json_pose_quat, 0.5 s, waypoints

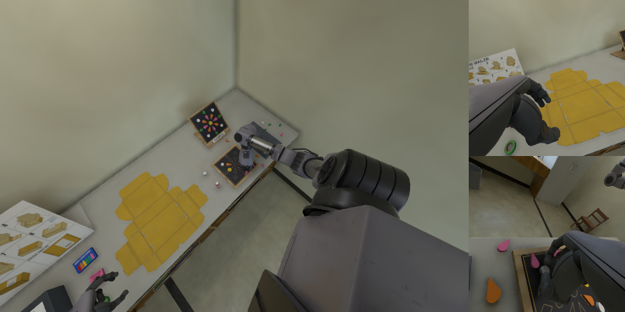R 294 -396 793, 0 -1 -100, -48 87 -1, 8, tips 15 29 108, 22 58 110, 5 45 62, -12 43 56, -28 41 51. L 440 282 1013, -7 -34 -94, -98 18 1, 50, tips 15 -14 124, 23 -79 125, 5 -79 125, -11 -41 66, -27 -38 59. Base. Head -60 65. Camera 190 -53 1660, 21 -37 -90, -87 -50 0
{"right": {"position": [0.294, -0.396, 0.793], "rotation": [0.002, -0.250, 0.968, -0.003], "gripper": 0.008, "thumb": [0.015, 0.029, 0.108], "index": [0.022, 0.058, 0.110], "middle": [0.005, 0.045, 0.062], "ring": [-0.012, 0.043, 0.056], "little": [-0.028, 0.041, 0.051]}, "left": {"position": [0.440, 0.282, 1.013], "rotation": [0.136, 0.631, -0.756, 0.109], "gripper": 0.050, "thumb": [0.015, -0.014, 0.124], "index": [0.023, -0.079, 0.125], "middle": [0.005, -0.079, 0.125], "ring": [-0.011, -0.041, 0.066], "little": [-0.027, -0.038, 0.059]}, "base": [0.000, 0.000, 0.000], "head": [-1.050, 1.130]}

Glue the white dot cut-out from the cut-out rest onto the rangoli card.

{"right": {"position": [0.280, -0.429, 0.814], "rotation": [-0.045, -0.128, 0.991, -0.015], "gripper": 0.025, "thumb": [0.015, 0.018, 0.108], "index": [0.023, 0.073, 0.110], "middle": [0.005, 0.044, 0.073], "ring": [-0.012, 0.040, 0.065], "little": [-0.027, 0.038, 0.058]}, "left": {"position": [0.440, 0.281, 1.013], "index": [0.023, -0.078, 0.125], "middle": [0.005, -0.080, 0.125], "ring": [-0.012, -0.040, 0.065]}, "head": [-1.041, 1.130]}
